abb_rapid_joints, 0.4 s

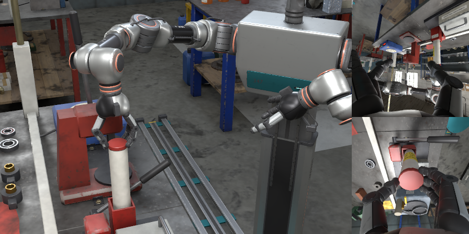R joints 108 28 -116 39 -62 88 51, 732 -315 362, 4 8 -100, -73 68 2, 49, tips 0 -32 144, 23 25 146, 0 35 147, -23 26 146. L joints 118 43 -124 107 -27 37 24, 509 38 398, -1 -77 -64, 100 -2 0, 76, tips 0 48 145, 23 -103 129, 0 -46 147, -23 -102 129. Torso joints 860. Base. Camera 1754 364 1074, -80 -38 -46, -43 90 0
T_ROB_R: MoveAbsJ [107.7,28.2,-116.1,38.9,-62.4,88.4,50.6], vmax, fine, tool0;
T_ROB_R: g_MoveTo 49.0;
T_ROB_R: Set_thumb [0.0,-32.1,144.3];
T_ROB_R: Set_index [23.0,25.4,145.6];
T_ROB_R: Set_middle [0.0,34.6,146.6];
T_ROB_R: Set_ring [-23.0,26.4,145.9];
T_ROB_L: MoveAbsJ [118.2,43.1,-124.0,107.1,-26.5,37.3,24.3], vmax, fine, tool0;
T_ROB_L: g_MoveTo 75.5;
T_ROB_L: Set_thumb [0.0,47.5,145.1];
T_ROB_L: Set_index [23.0,-102.6,129.1];
T_ROB_L: Set_middle [0.0,-45.7,147.0];
T_ROB_L: Set_ring [-23.0,-102.3,129.5];
Set_torso [859.5];
Set_base [0.0,0.0,0.0];

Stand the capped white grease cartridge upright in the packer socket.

T_ROB_R: MoveAbsJ [103.1,30.2,-115.9,43.7,-64.0,82.0,52.7], vmax, fine, tool0;
T_ROB_R: g_MoveTo 34.0;
T_ROB_R: Set_thumb [0.0,-1.9,134.1];
T_ROB_R: Set_index [23.0,13.7,142.5];
T_ROB_R: Set_middle [0.0,8.7,138.8];
T_ROB_R: Set_ring [-23.0,13.6,142.6];
T_ROB_L: MoveAbsJ [118.3,43.2,-124.0,107.3,-26.6,37.3,24.4], vmax, fine, tool0;
T_ROB_L: g_MoveTo 76.2;
T_ROB_L: Set_thumb [0.0,48.1,145.1];
T_ROB_L: Set_index [23.0,-102.7,129.0];
T_ROB_L: Set_middle [0.0,-46.0,147.0];
T_ROB_L: Set_ring [-23.0,-102.3,129.6];
